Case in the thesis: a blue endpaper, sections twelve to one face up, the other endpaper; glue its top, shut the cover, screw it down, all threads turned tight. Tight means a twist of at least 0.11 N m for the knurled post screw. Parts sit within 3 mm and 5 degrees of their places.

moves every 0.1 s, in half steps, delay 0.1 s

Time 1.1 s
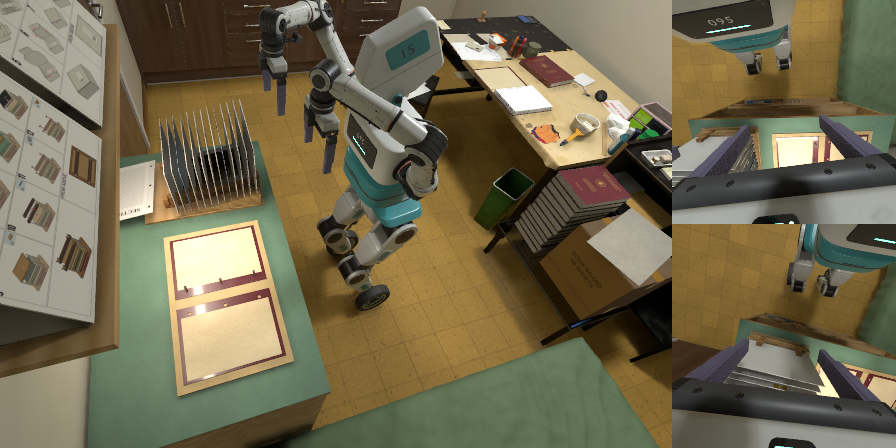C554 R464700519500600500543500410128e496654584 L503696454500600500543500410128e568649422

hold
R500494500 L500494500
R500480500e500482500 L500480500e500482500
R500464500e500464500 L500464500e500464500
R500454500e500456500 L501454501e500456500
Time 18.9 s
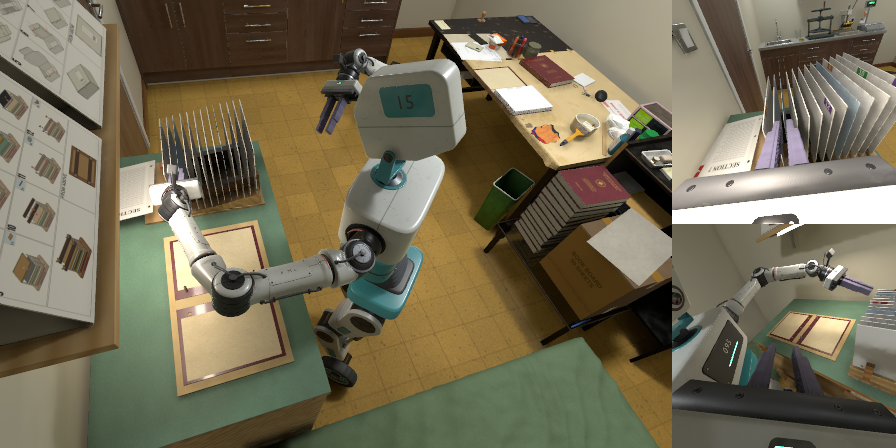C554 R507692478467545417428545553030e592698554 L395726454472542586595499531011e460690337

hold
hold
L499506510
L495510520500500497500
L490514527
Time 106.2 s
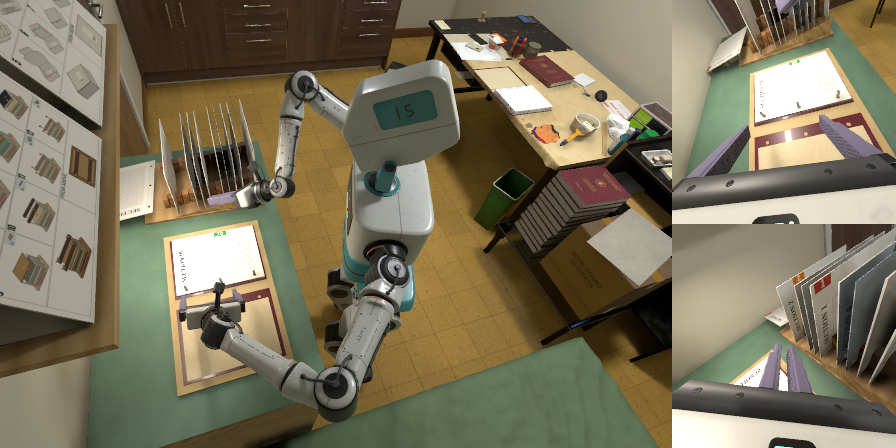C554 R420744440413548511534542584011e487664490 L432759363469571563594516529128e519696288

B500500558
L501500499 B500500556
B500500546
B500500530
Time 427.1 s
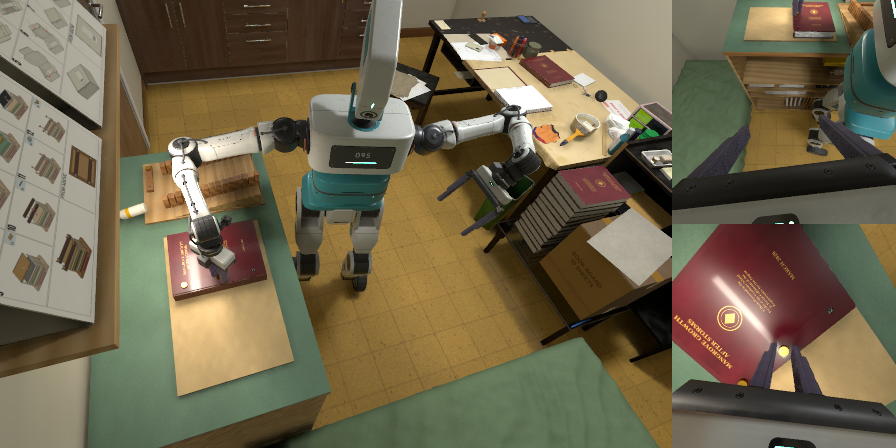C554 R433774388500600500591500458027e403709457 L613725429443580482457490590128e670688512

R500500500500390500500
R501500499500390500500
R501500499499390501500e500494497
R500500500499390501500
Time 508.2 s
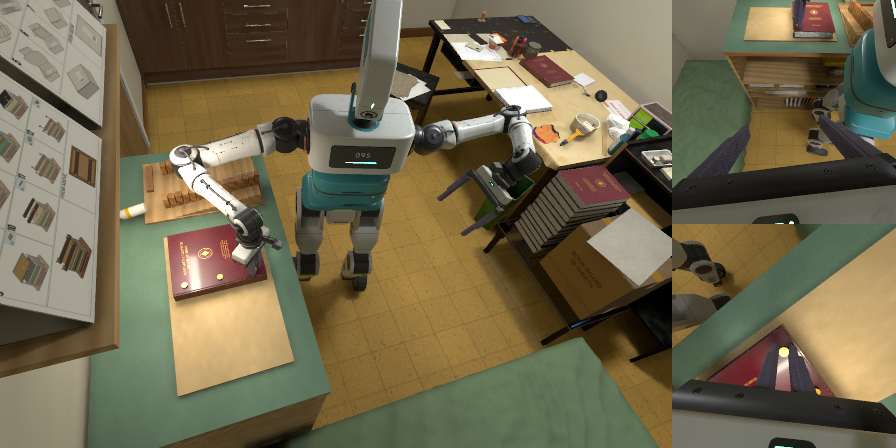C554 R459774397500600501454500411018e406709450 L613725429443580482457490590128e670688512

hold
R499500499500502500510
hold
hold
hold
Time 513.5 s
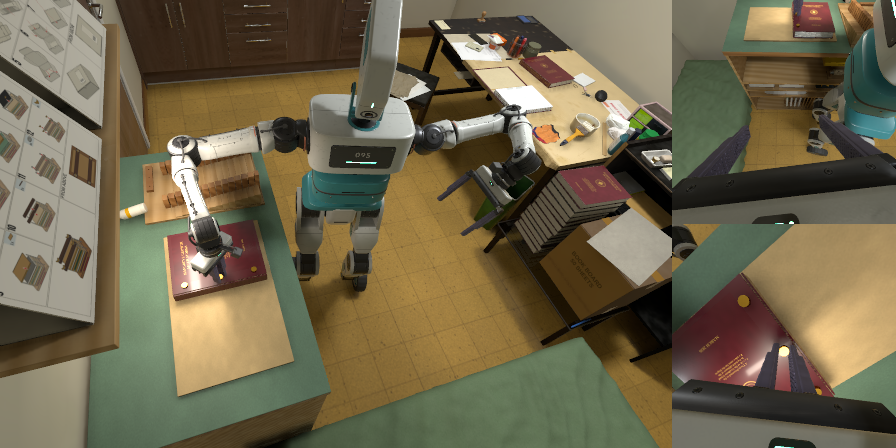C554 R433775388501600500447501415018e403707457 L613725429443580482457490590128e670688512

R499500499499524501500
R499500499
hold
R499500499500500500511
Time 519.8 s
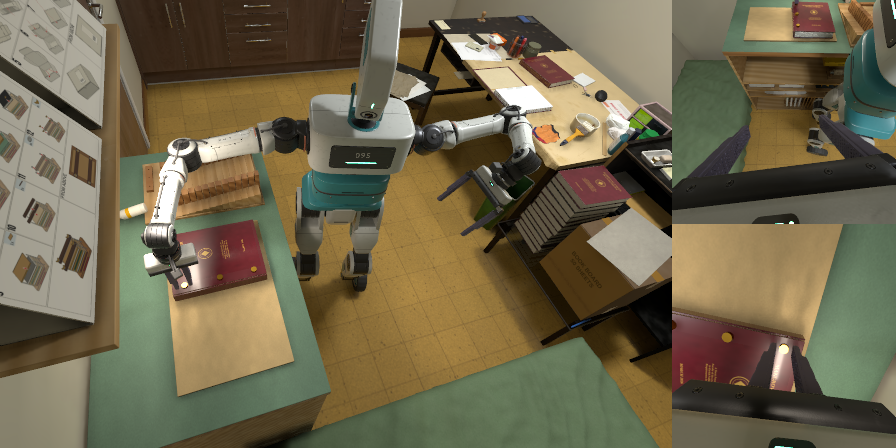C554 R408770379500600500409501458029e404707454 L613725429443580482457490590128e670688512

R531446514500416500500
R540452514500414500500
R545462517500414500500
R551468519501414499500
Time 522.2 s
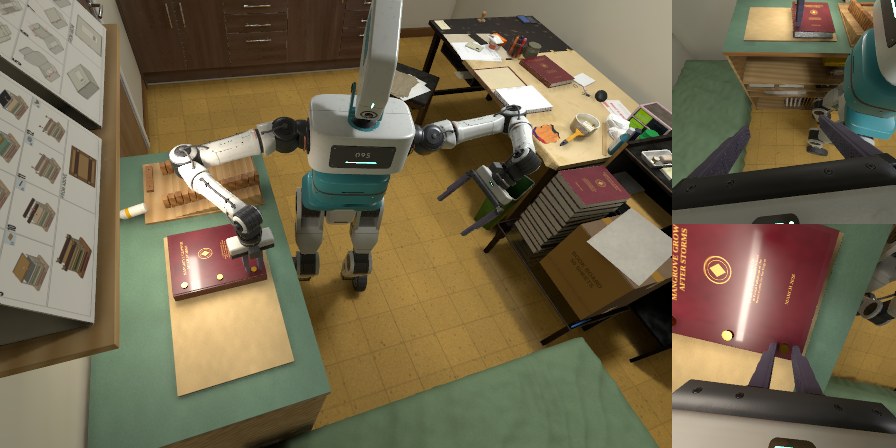C554 R458772397499600500591501542029e406709450 L613725429443580482457490590128e670688512

hold
R499504499
hold
R499500501
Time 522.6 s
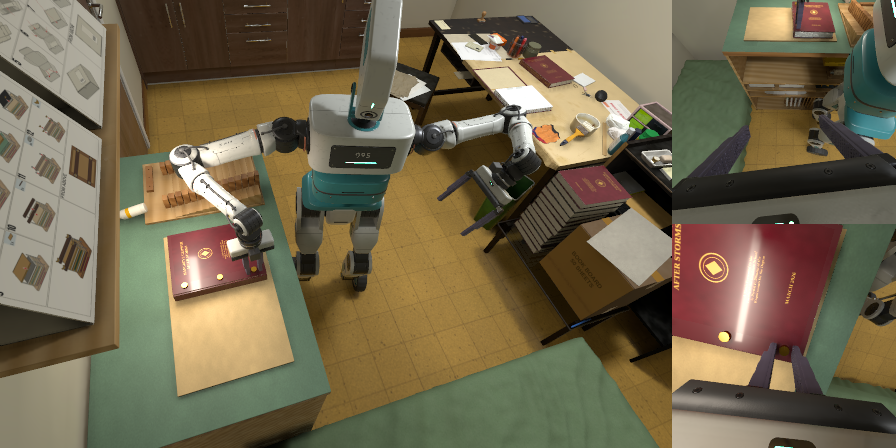C554 R458774397499600500591501542029e406710450 L613725429443580482457490590128e670688512

Re497492503
R499500501500508500500
R499500501500546500500
R499500499500588500500
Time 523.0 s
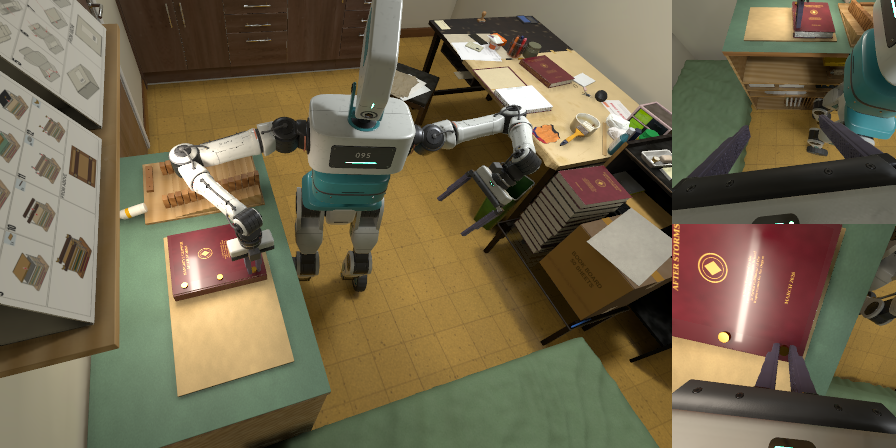C554 R458774397500600500592500540018e406709450 L613725429443580482457490590128e670688512

R499500499500608500500
R499500499499610501500
R499500499499610501500
R499500501499612501500
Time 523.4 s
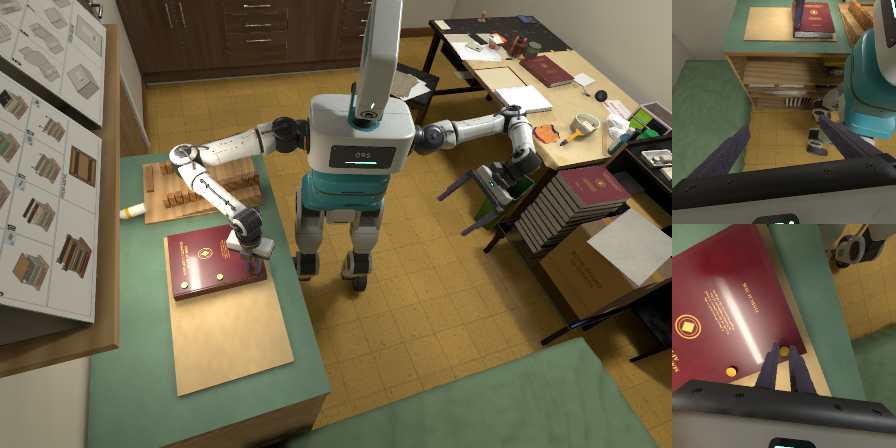C554 R458774397500600500595500469018e406709450 L613725429443580482457490590128e670688512

R499500501499612499500e500492500
R500500500499612499500
R500500500500612500500
R500500500500612500500
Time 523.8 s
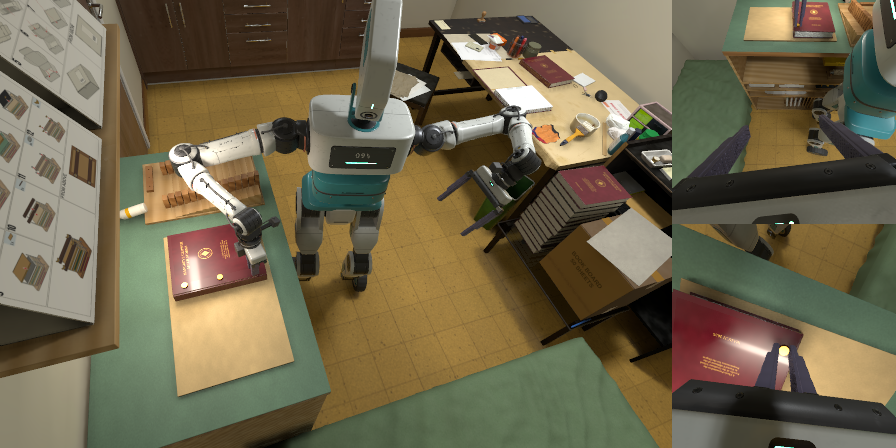C554 R458774397499600500541500409018e405709450 L613725429443580482457490590128e670689512

R500500500497612500500
R500500500497604500500
R500500500500564500500
R501500499500524500500
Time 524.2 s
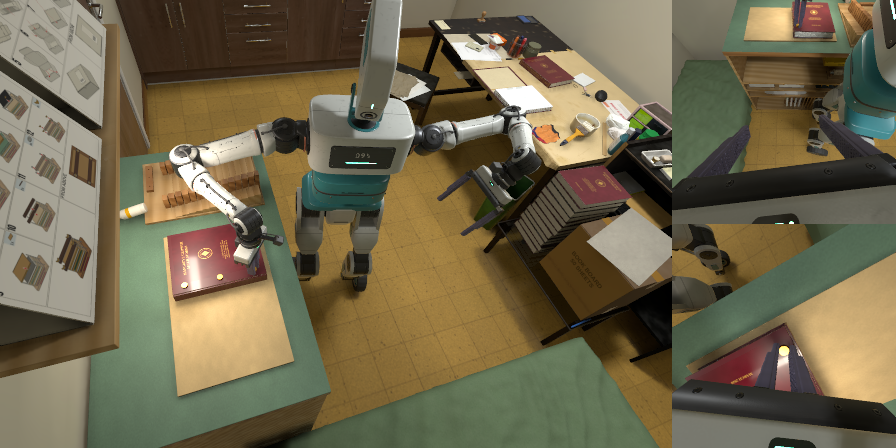C554 R458774397499600500462499408018e406710450 L613725429443580482457490590128e670689512

hold
hold
R499500499500500500511
hold
hold
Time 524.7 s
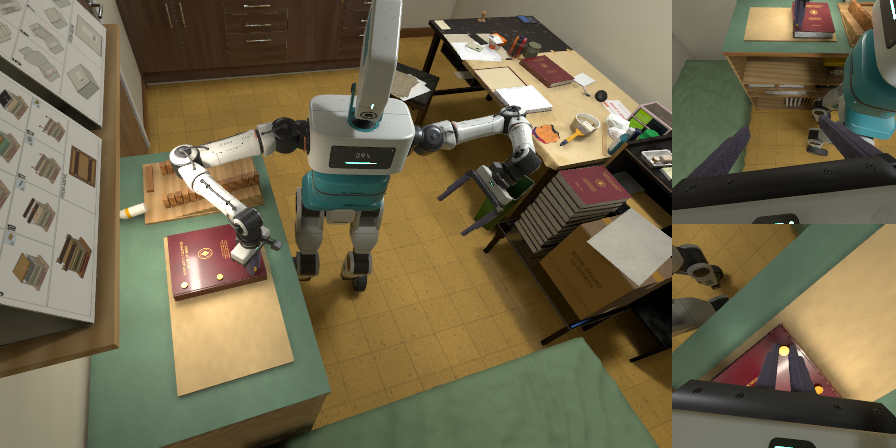C554 R458774397499600500452500412018e406710450 L613725429443580482457490590128e670689512

hold
R500500500
hold
R501500501500492500500
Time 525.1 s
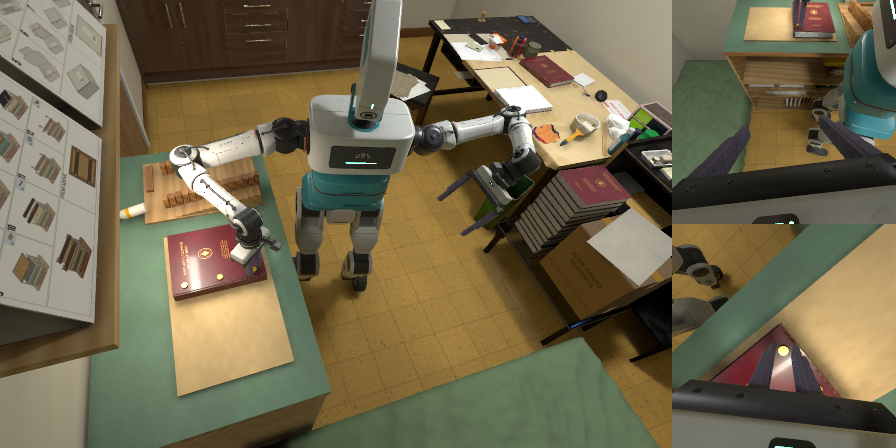C554 R458774397499600500452499412029e406710450 L613725429443580482457490590128e670689512

R500500500500454500500
R500500500500412500500
R500500500500394500500
R500500500501390499500e500492500
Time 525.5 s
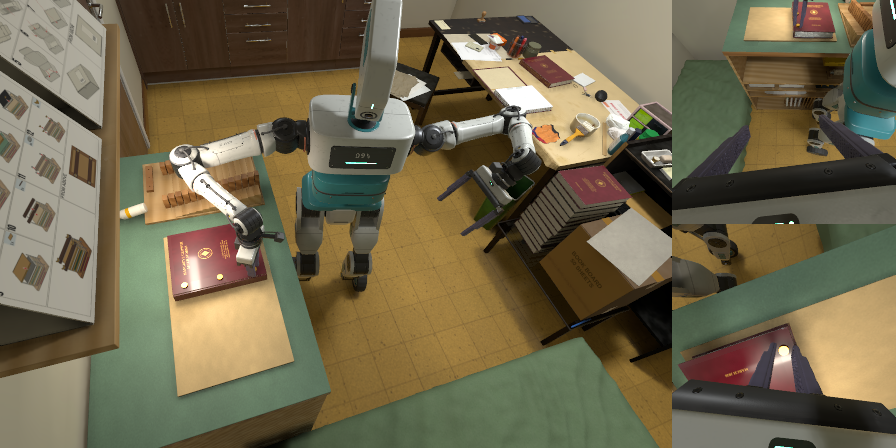C554 R458774397499600499495499400029e406710450 L613725429443580482457490590128e670689512

R500500500503390500500
R500500500500390500500
R500500500500390500500
R500500500500390500500
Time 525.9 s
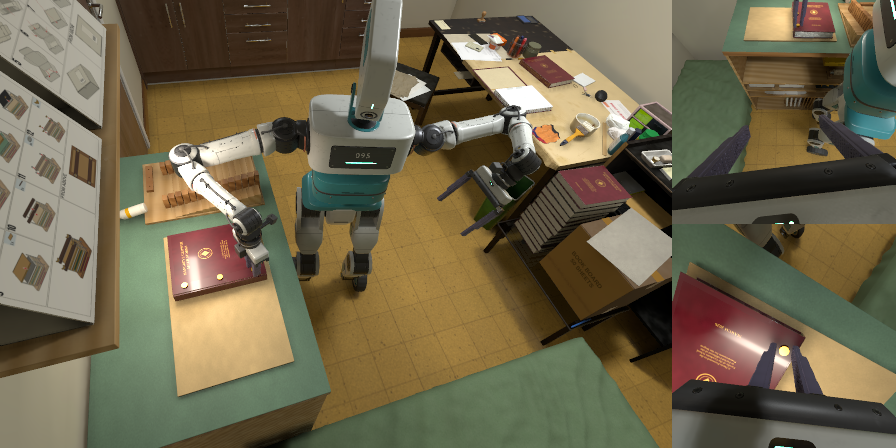C554 R458774397500600499570500429029e405709450 L613725429443580482457490590128e670689512

R500500500501390501500
R500500500501390501500
R500500500500390500500
R500500500501398499500e500494500
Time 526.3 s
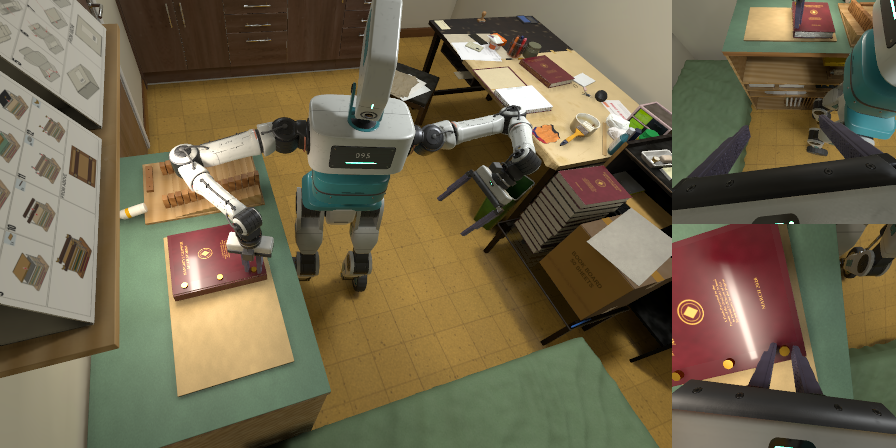C554 R458774397500600500600500504029e406709450 L613725429443580482457490590128e670689512

R500500500501436501500
hold
R500502500500498500500
R500500500500500500472
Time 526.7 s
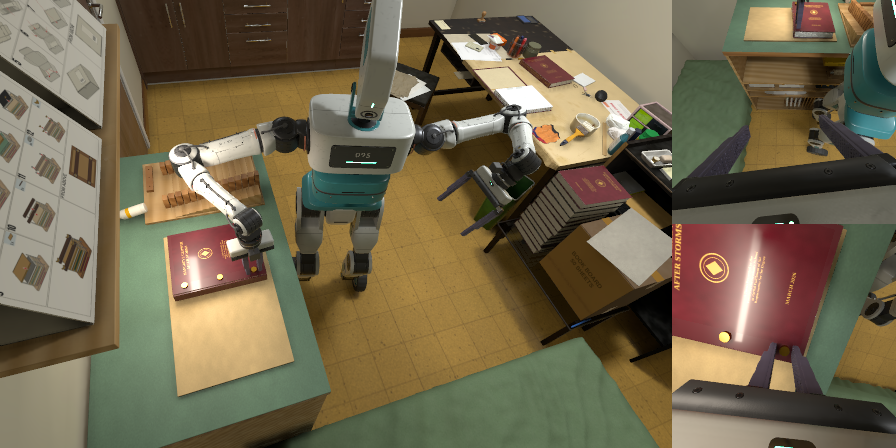C554 R458774397499600500591501542029e406709450 L613725429443580482457490590128e670688512

R500500500500500500500
hold
hold
hold
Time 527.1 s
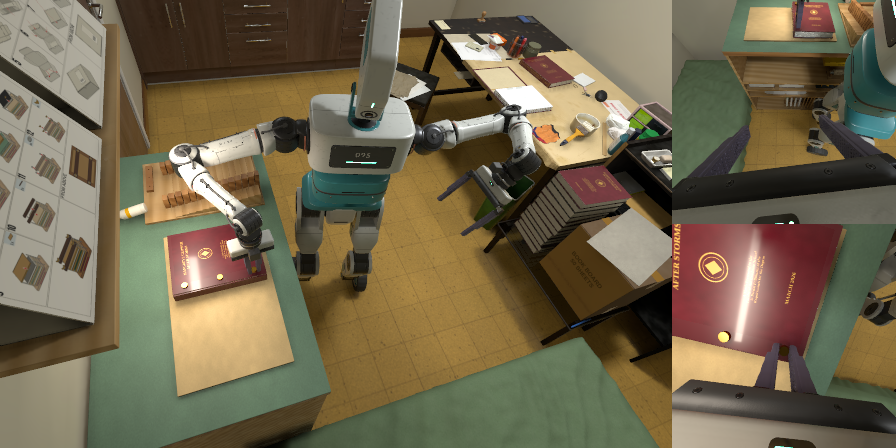C554 R458774397500600500591500542018e406709450 L613725429443580482457490590128e670688512

hold
R500500500500508500500
R500500500500546500500
R500500500499588501500
R499500499499608501500
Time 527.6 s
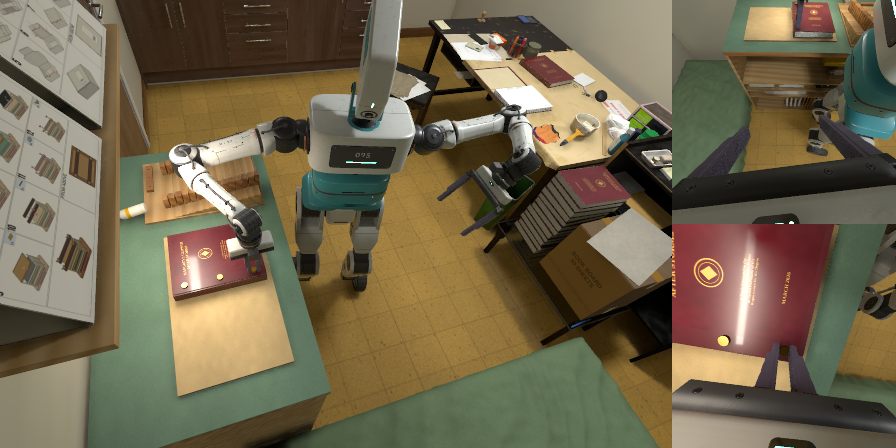C554 R458774397500600500596500528018e406709450 L613725429443580482457490590128e670688512

R499500499499612499500
R500500500499612499500
R499500501499612501500
R500500500500610500500e501492496
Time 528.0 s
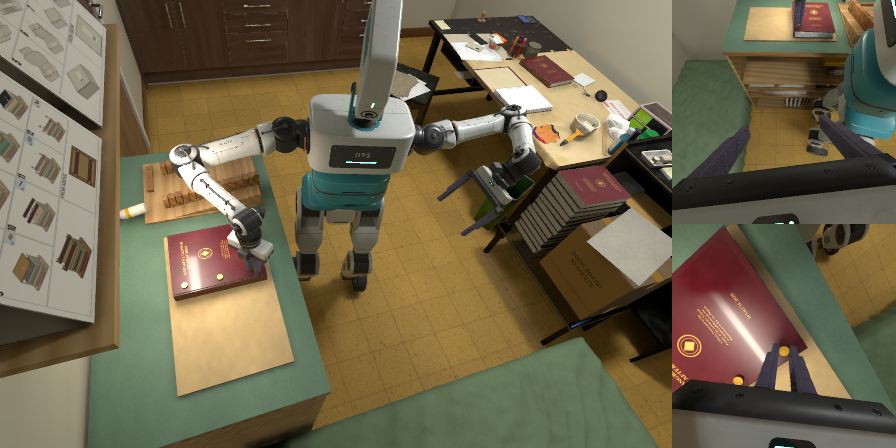C554 R458774397500600500586500449018e406710451 L613725429443580482457490590128e670688512

R500500500500610500500
R500500500499612499500
R500500500497612500500
R500500500500612500500
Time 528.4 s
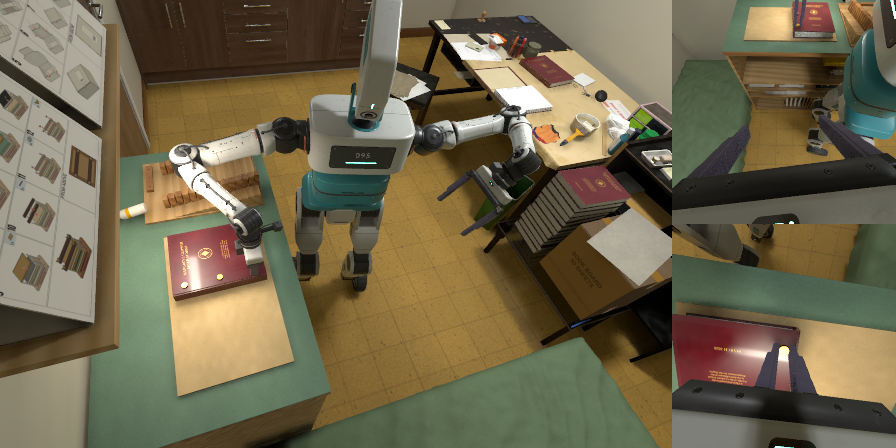C554 R458774397499600500521500402018e406709450 L613725429443580482457490590128e670689512

R500500500500604500500
R500500500499564499500
R500500500497524500500
hold
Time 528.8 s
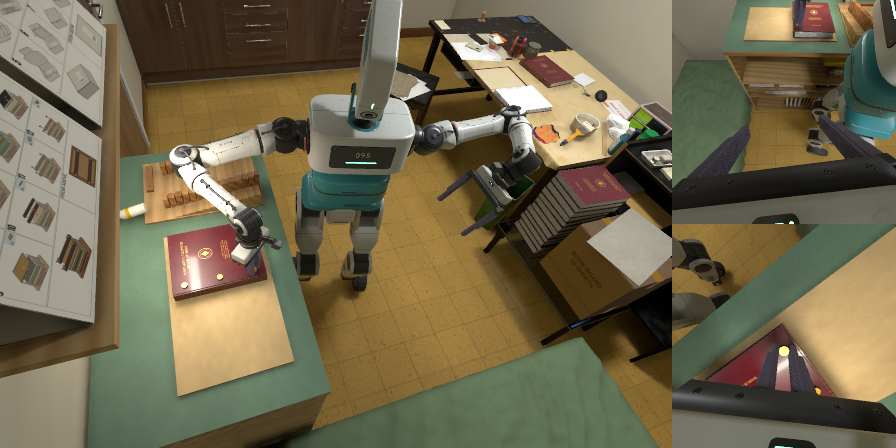C554 R458774397499600500454500411018e406710450 L613725429443580482457490590128e670689512

hold
R500500500500500500511
hold
hold
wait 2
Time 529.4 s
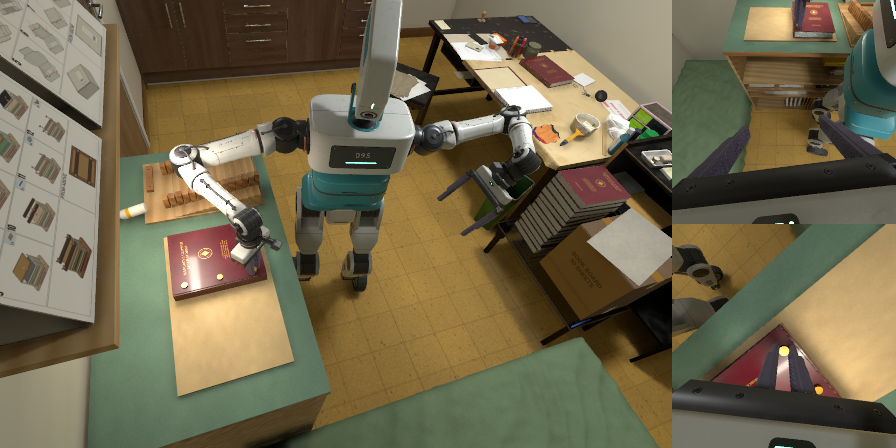C554 R458774397499600500452499412017e406710450 L613725429443580482457490590128e670689512

hold
R499496499500498500500
R499480499500490500500
R499464499500478500500
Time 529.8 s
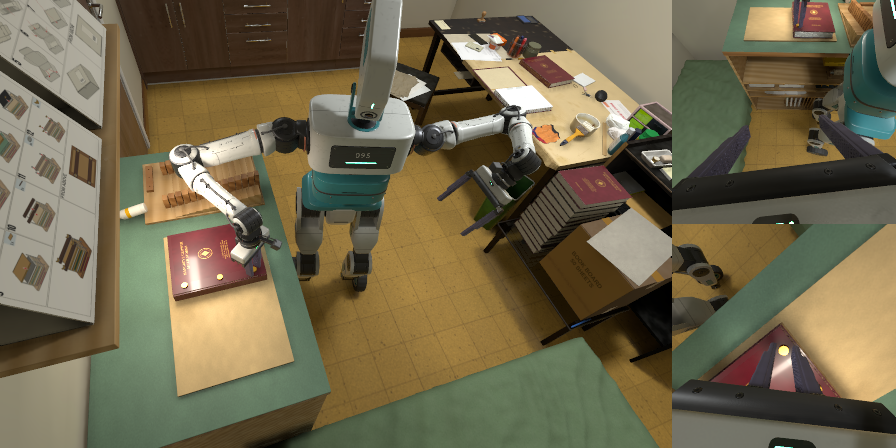C554 R458774397499600500454499411028e406709450 L613725429443580482457490590128e670689512

R490460496500454500500
R482462493501430499500
R470468490501420499500
R465474488500418500500
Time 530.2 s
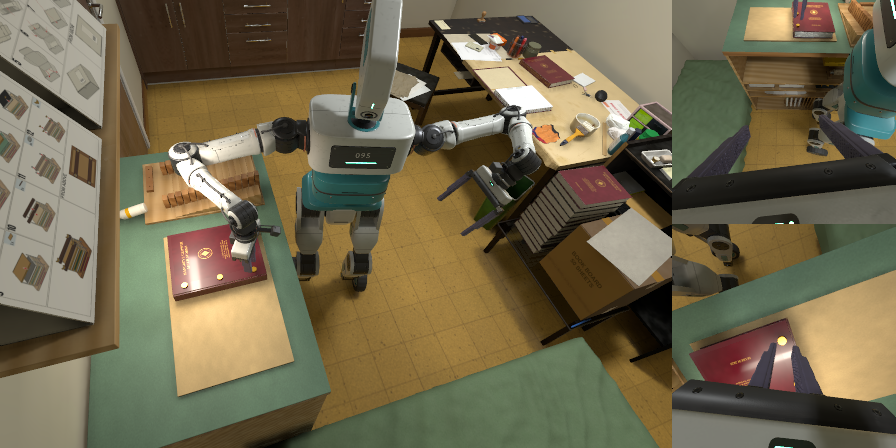C554 R455765396500600500492500400028e405708451 L613725429443580482457490590128e670689512

R462484485500418500500
R459492485500418500500
R457502486500418500500
R459510485499418501500
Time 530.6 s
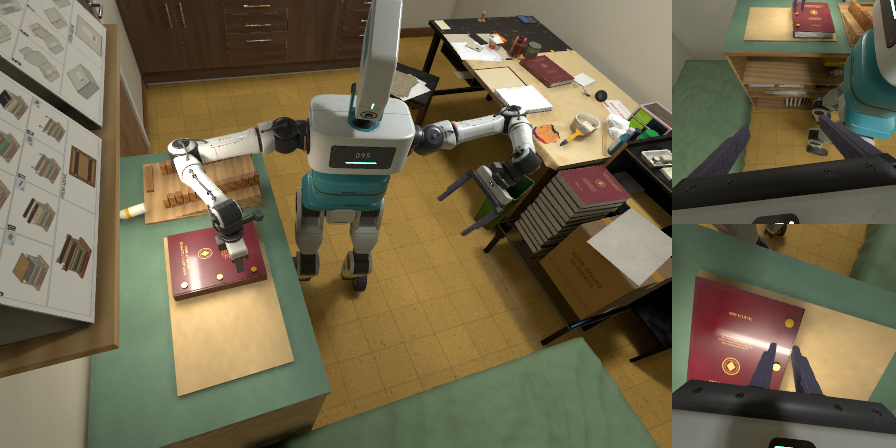C554 R446762393501600500552499414028e404707454 L613725429443580482457490590128e670689512

R462518485499418501500e494494511
R463524486499416501500
R465526488499416501500
R469528489501420501500
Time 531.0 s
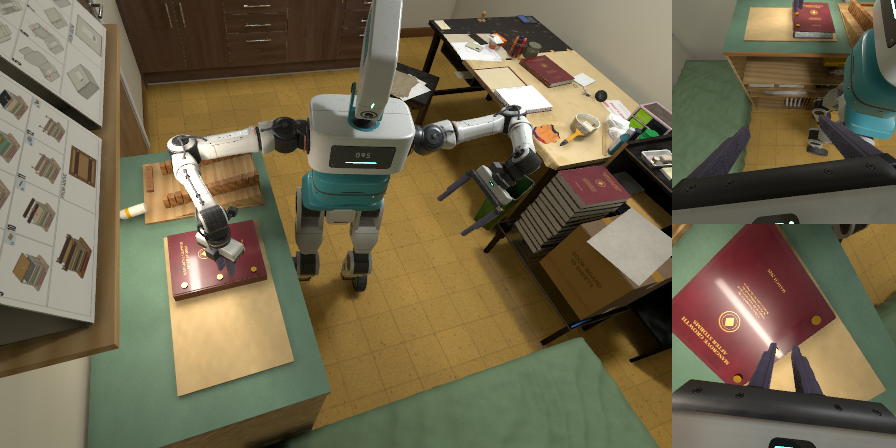C554 R438766390501600499592499461028e403706456 L613725429443580482457490590128e670688512

R474526492501434501500
R483520495500450500500
R491510497499472501500
hold
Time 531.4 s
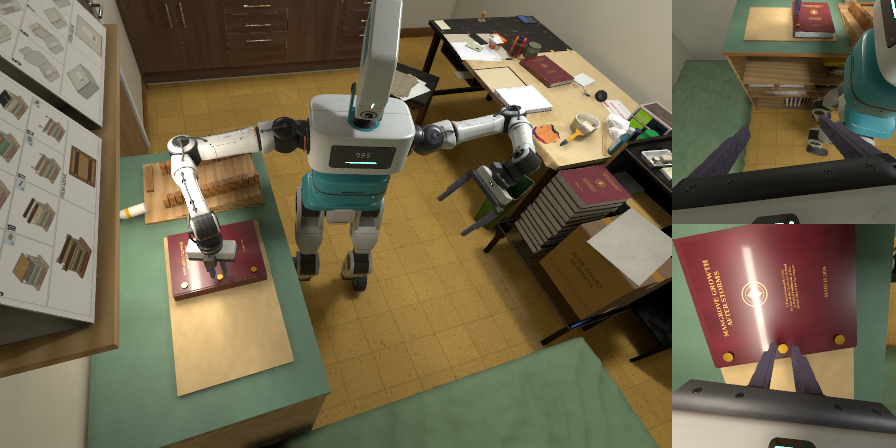C554 R433771388501600500600499505028e403707457 L613725429443580482457490590128e670688512

R500500500
hold
R500502500
R499506499
R499512499
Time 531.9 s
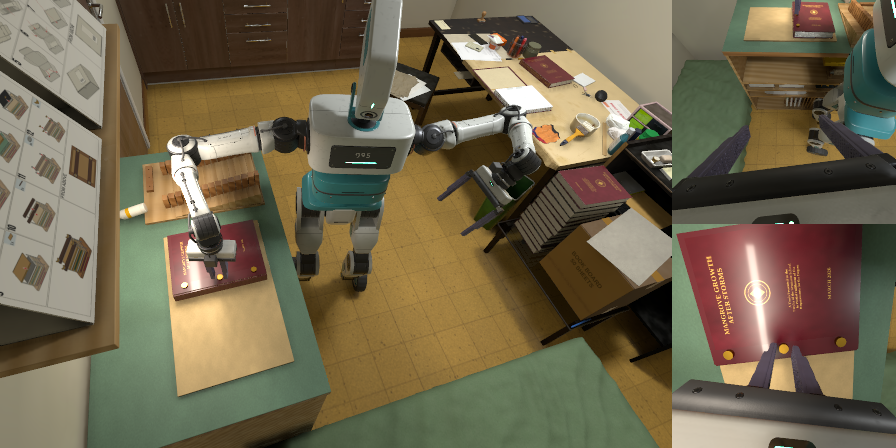C554 R433772388500600500600500506028e403707457 L613725429443580482457490590128e670688512

R499514499
R500512500
R500508500
hold
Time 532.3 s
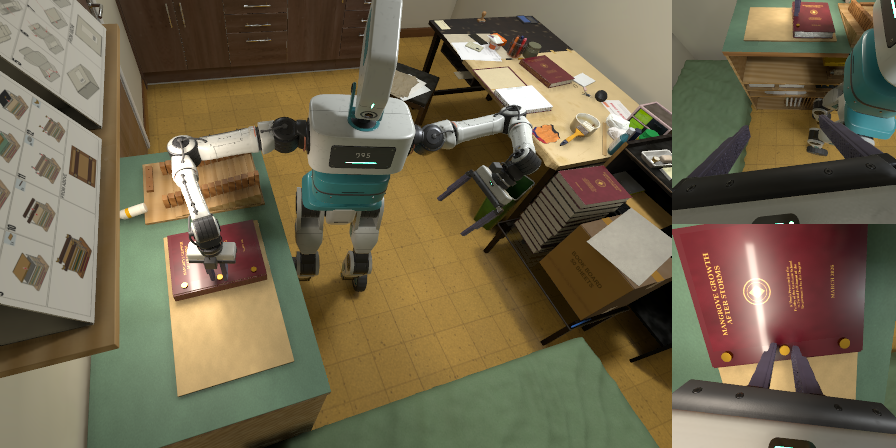C554 R433774388500600500600500506028e403707457 L613725429443580482457490590128e670688512

hold
R500500500500500500472
hold
hold
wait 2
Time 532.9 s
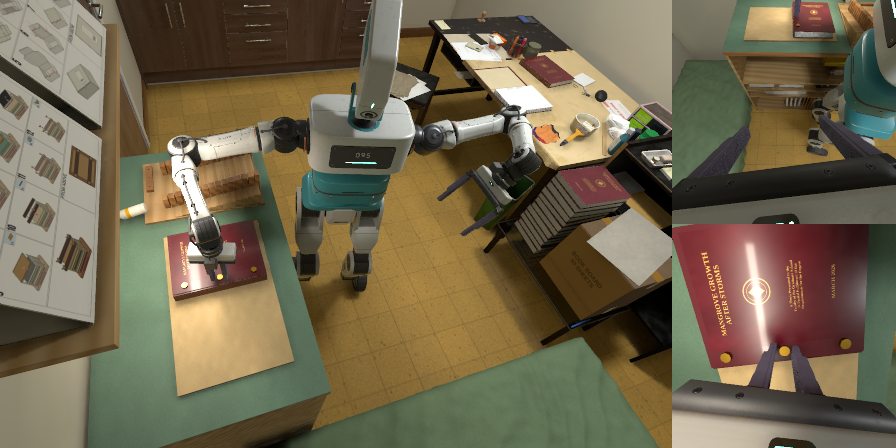C554 R433775388500600500600500506020e403707457 L613725429443580482457490590128e670688512

hold
R499500499500508500500
R499500499500546500500
R499500499500588500500
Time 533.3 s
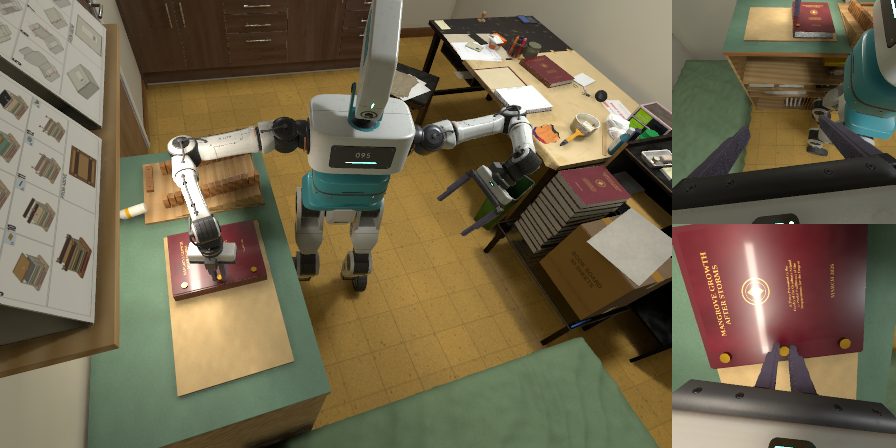C554 R433775388500600500600500504018e403707457 L613725429443580482457490590128e670688512

R500500500500608500500
R500500500499612499500
R500500500499612499500
R500500500500610500500e499492499
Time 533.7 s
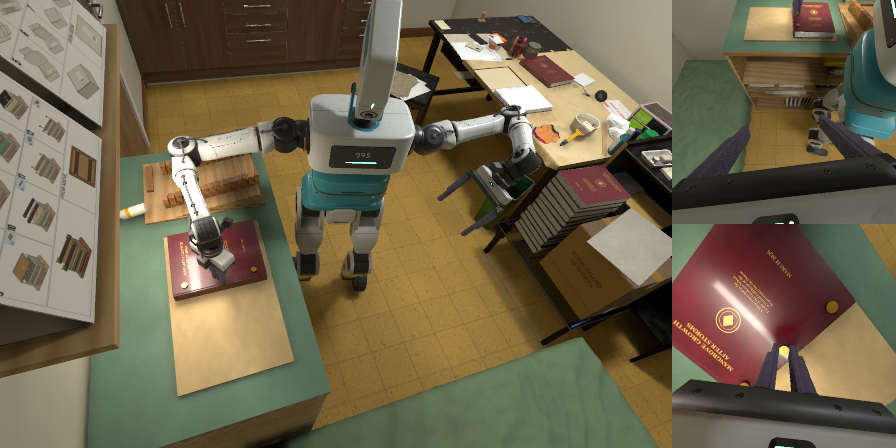C554 R433775388500600499577500436018e403708457 L613725429443580482457490590128e670688512

R501500499500610500500
R501498499499612499500
R501498499499612499500
R501500499499612499500
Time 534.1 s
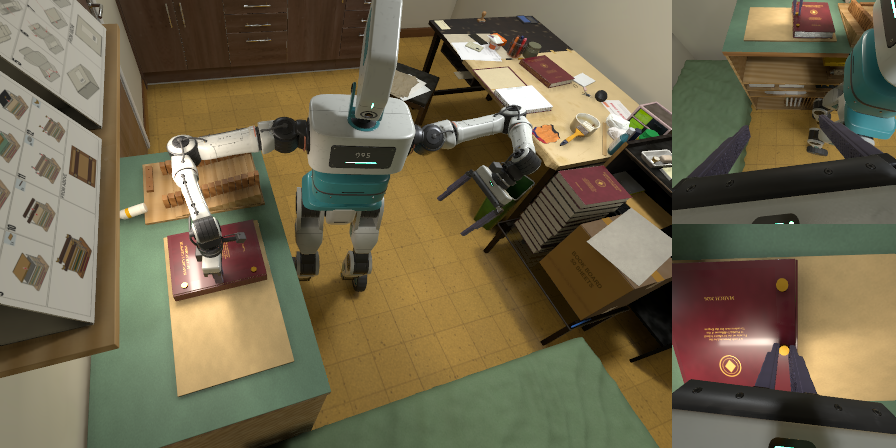C554 R432775388499600500505500400018e403707457 L613725429443580482457490590128e670688512

R503500497499612499500
R500500497497604500500
R499500499499564501500
R499500499500524500500
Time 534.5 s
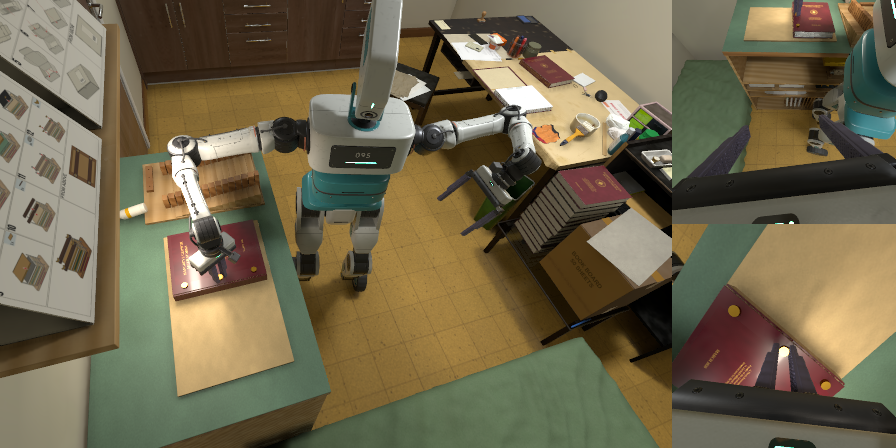C554 R433775388500600500431500427018e403707457 L613725429443580482457490590128e670688512

hold
hold
R499500499499500501511
hold
hold
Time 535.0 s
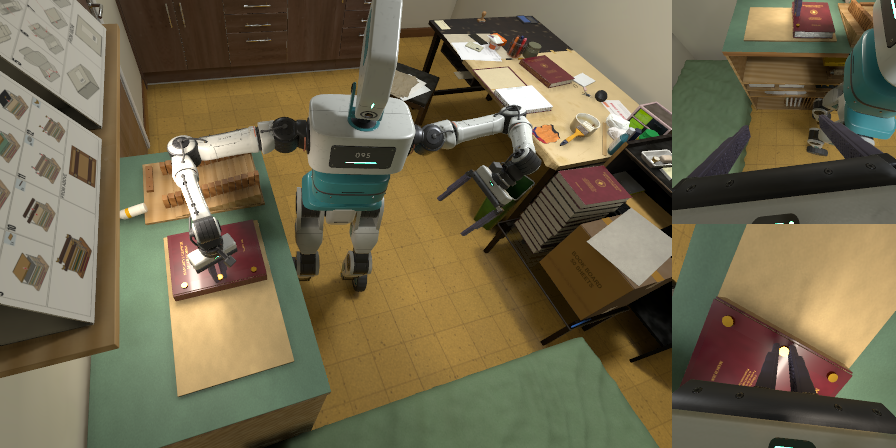C554 R433775388500600500424500435017e403707457 L613725429443580482457490590128e670688512

hold
hold
R500500500
R500490500500494500500
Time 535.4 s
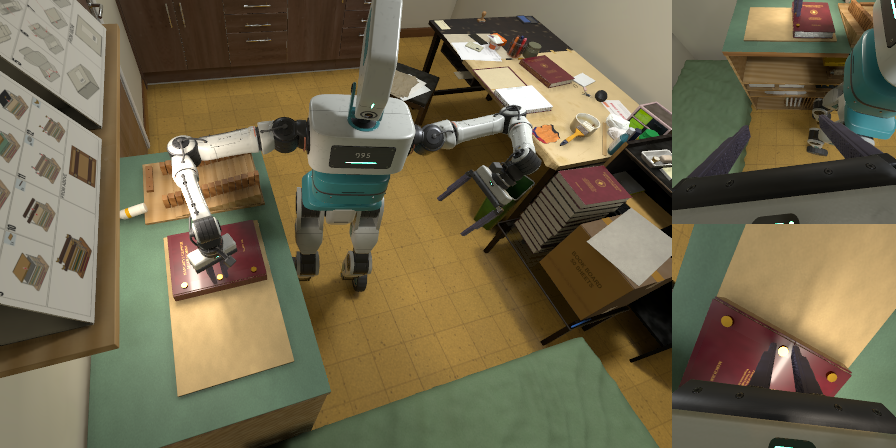C554 R433775388499600500424499435028e403707457 L613725429443580482457490590128e670688512

R499472499500486500500
R494460497500466500500
R486458494500440500500
R476464493500424500500
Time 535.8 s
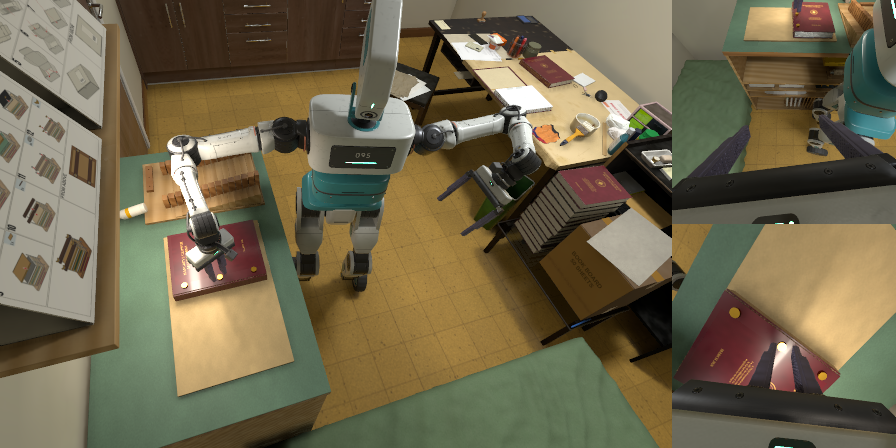C554 R432768387500600499438499422028e403707457 L613725429443580482457490590128e670688512

R467472490500418500500
R463480486501418501500
R459488485501418501500
R459498485500418500500
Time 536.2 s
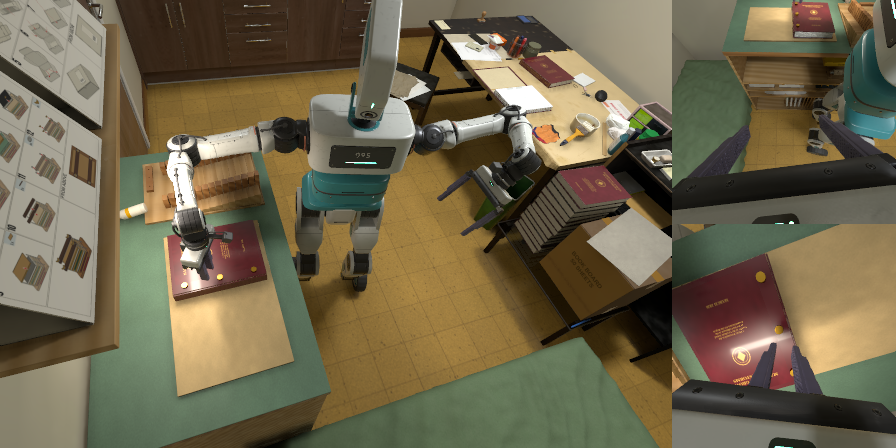C554 R424763385500600499494499400028e403706457 L613725429443580482457490590128e670688512

R457506486500418500500
R460514486500418500500e500498497
R463520486499416501500e501496493
R465526488499416501500
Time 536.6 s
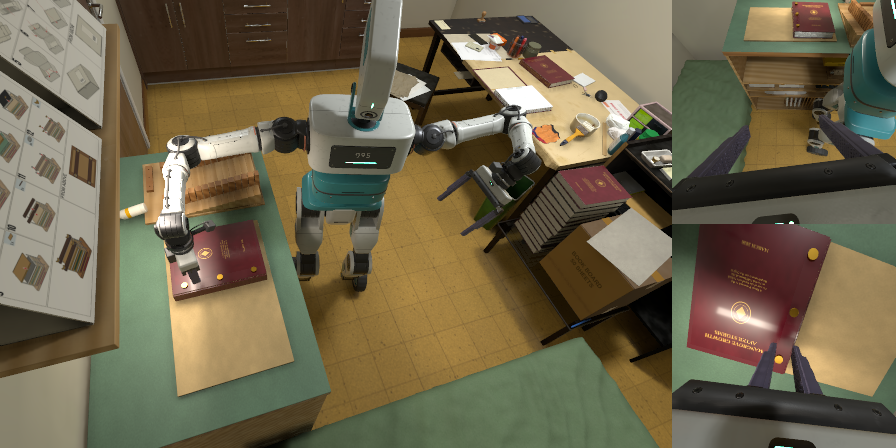C554 R415764382501600500553499415028e403706456 L613725429443580482457490590128e670688512

R466530489499418501500
R472528489500426500500
R477522492501440501500
R486514494499462501500
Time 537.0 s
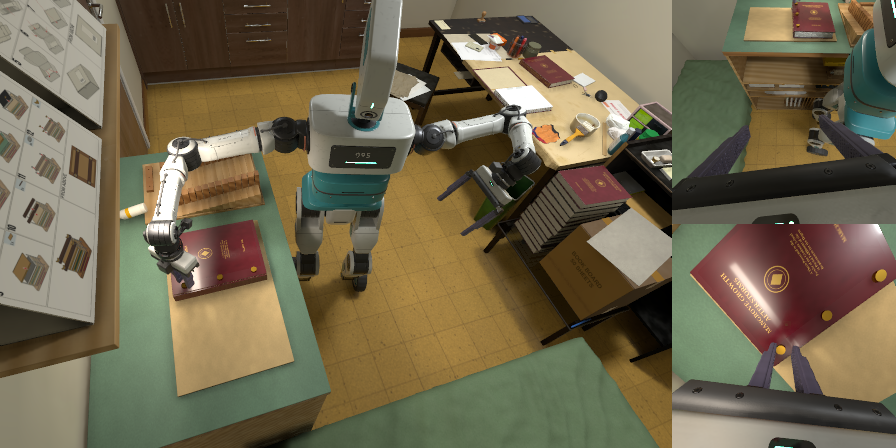C554 R409770380501600500591499459028e403707455 L613725429443580482457490590128e670688512

R494506497499484501500
hold
hold
R501510501
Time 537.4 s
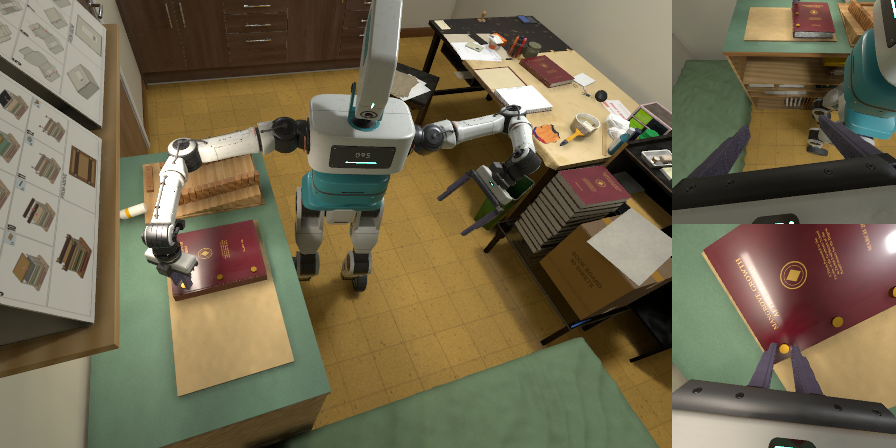C554 R407772379500600500595500470028e404707454 L613725429443580482457490590128e670688512

R501520501
R501516501
hold
hold
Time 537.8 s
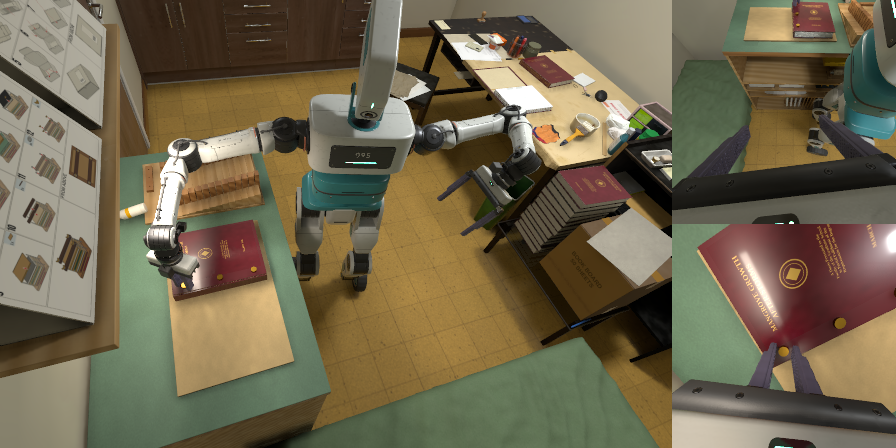C554 R408775380500600500595500470028e404708455 L613725429443580482457490590128e670688512

R500498500500500500472
hold
hold
R500500500
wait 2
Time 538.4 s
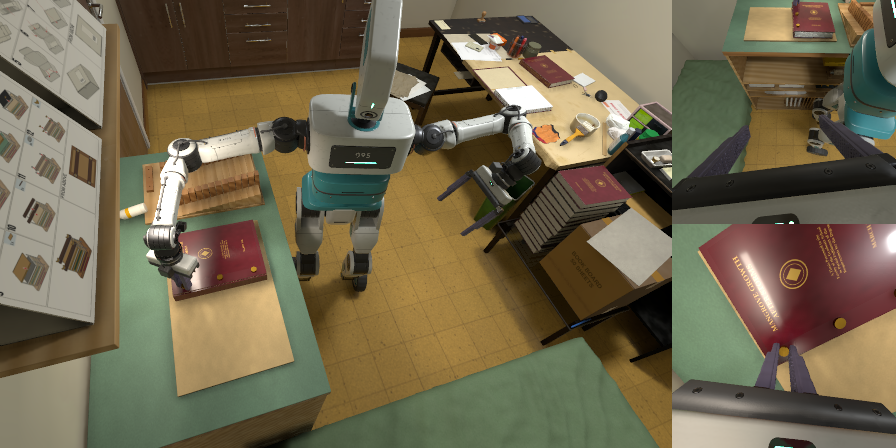C554 R407774380500600500595500470018e404708455 L613725429443580482457490590128e670688512

R500500500500508500500
R500500500500546500500
R500500500500586500500
R500500500500606500500
